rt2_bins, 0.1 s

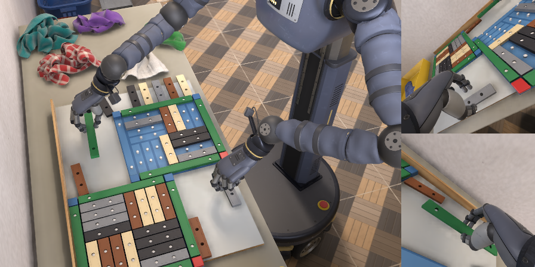R 653 -220 808, -1 -1 -100, 96 -29 0, 19, tips 15 31 124, 24 65 125, 6 65 125, -10 40 58, -21 40 53. L 420 182 789, -2 0 -100, -97 26 2, 36, tips 15 -21 124, 24 -72 126, 6 -73 126, -10 -41 66, -22 -39 60. Base. Camera 909 758 1810, -38 -56 -74, -83 56 0

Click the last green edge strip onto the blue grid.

0 117 143 126 128 127 128 245 128 127 128 128 129 128 128 128 128 128 128 127 128 128 128 128 128 128 128 128 128 159 128 128 128 128 128 128 128 128 128 128 128 128 128 128 128 128 128 128
